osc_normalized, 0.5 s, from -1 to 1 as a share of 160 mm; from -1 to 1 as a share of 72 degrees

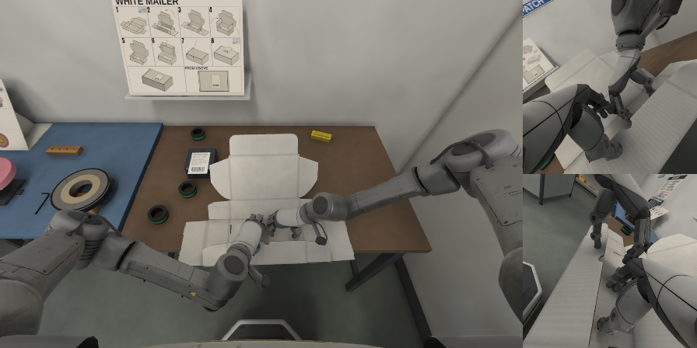R 461 -77 19, 0 1 -100, 23 97 1, 60, tips 12 13 134, 25 89 136, 6 89 135, -11 89 132. L 427 9 68, 32 -11 -94, -90 29 -34, 58, tips 13 -15 134, 25 -88 136, 7 -89 135, -11 -89 131. Base. Head 0 52. Camera 125 1 779, 62 0 -78, 0 -100 0

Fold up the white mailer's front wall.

[0.000, 0.000, 0.000, 0.000, 0.000, 0.000, -0.11, 0.006, 0.002, -0.004, 0.000, 0.000, 0.000, 0.000, 0.000, 0.000, 0.000, 0.000, 0.000, -0.122, -0.006, 0.058, 0.000, 0.000, 0.000, 0.00, 0.000, 0.000, 0.000, 0.000, 0.000, 0.000, 0.000, 0.000, 0.000, 0.000, 0.000, 0.000, 0.000, 0.000, 0.000, 0.000, 0.000]
